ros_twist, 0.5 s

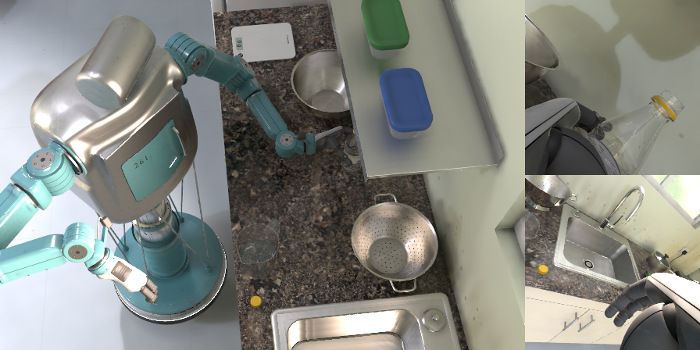R 361 -299 1186, 0 0 -100, 98 18 0, 56, tips 15 11 124, 24 82 125, 6 82 125. L 505 464 1031, 100 7 1, 7 -100 4, 96, tips 15 13 123, 21 -106 124, 4 -106 125. Camera 946 -515 2658, -32 38 -86, 77 63 -1

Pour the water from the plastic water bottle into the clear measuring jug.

right_twist: {linear: {x: 0.000, y: 0.000, z: 0.000}, angular: {x: 0.00, y: 0.00, z: 0.00}}
right_gripper: {position: 0.055}
right_thumb: {thumb_x: 0.000, thumb_y: 0.000, thumb_z: 0.000}
right_index: {index_x: 0.000, index_y: 0.000, index_z: 0.000}
right_middle: {middle_x: 0.000, middle_y: 0.000, middle_z: 0.000}
left_twist: {linear: {x: -0.114, y: -0.008, z: 0.118}, angular: {x: 0.00, y: 0.00, z: 0.00}}
left_gripper: {position: 0.096}
left_thumb: {thumb_x: 0.000, thumb_y: 0.000, thumb_z: 0.000}
left_index: {index_x: 0.000, index_y: 0.000, index_z: 0.000}
left_middle: {middle_x: 0.000, middle_y: 0.000, middle_z: 0.000}
